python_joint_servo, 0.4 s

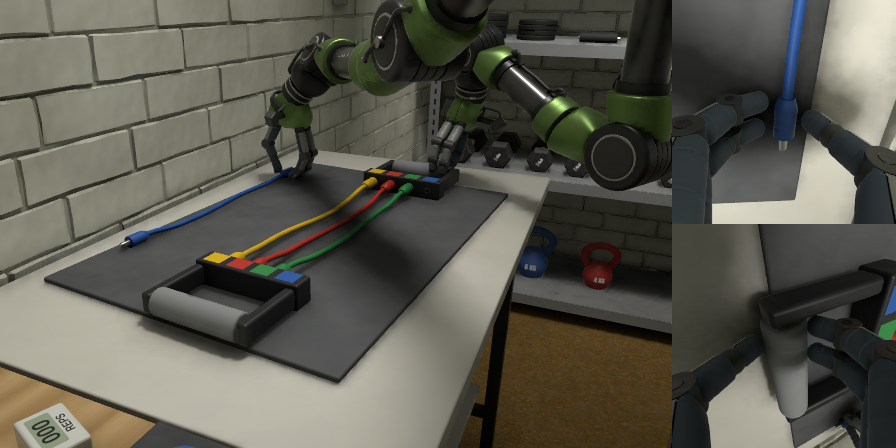R joints 25 -8 127 -12 -104 -114, 395 -328 34, 18 40 -90, 0 91 40, 32, tips 0 -24 144, 12 26 146, -12 25 145. L joints -40 50 37 -34 -54 -129, 676 -197 28, 10 0 -100, 100 -1 10, 27, tips 0 22 146, 12 -20 147, -12 -22 147. Torso joints 588. Base. Camera 34 751 349, 45 -81 -36, -87 -49 1
right.servo_j([0.445, -0.146, 2.218, -0.204, -1.811, -1.992])
right.gripper.move(0.032)
right.move_thumb(0.000, -0.024, 0.144)
right.move_index(0.012, 0.026, 0.146)
right.move_middle(-0.012, 0.025, 0.145)
left.servo_j([-0.693, 0.873, 0.653, -0.589, -0.945, -2.255])
left.gripper.move(0.027)
left.move_thumb(0.000, 0.022, 0.146)
left.move_index(0.012, -0.020, 0.147)
left.move_middle(-0.012, -0.022, 0.147)
torso.move(0.588)
base.move(0.000, 0.000, 0.000)

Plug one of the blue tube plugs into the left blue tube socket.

right.servo_j([0.444, -0.144, 2.215, -0.204, -1.811, -1.992])
right.gripper.move(0.043)
right.move_thumb(0.000, -0.031, 0.145)
right.move_index(0.012, 0.029, 0.146)
right.move_middle(-0.012, 0.030, 0.146)
left.servo_j([-0.693, 0.882, 0.621, -0.598, -0.926, -2.240])
left.gripper.move(0.012)
left.move_thumb(0.000, 0.015, 0.146)
left.move_index(0.012, -0.012, 0.147)
left.move_middle(-0.012, -0.014, 0.147)
